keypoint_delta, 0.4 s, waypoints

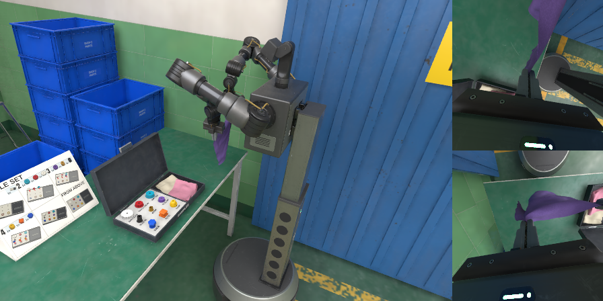R 65 714 1671, 0 100 0, -27 0 -96, 2. L -2 779 1494, 7 94 34, 94 5 -33, 2. Base. Camera 1845, 4 50 87, 100 -8 0

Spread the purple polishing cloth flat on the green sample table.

R522535490502501496499501506 L507478512493511450503513450 B500500500
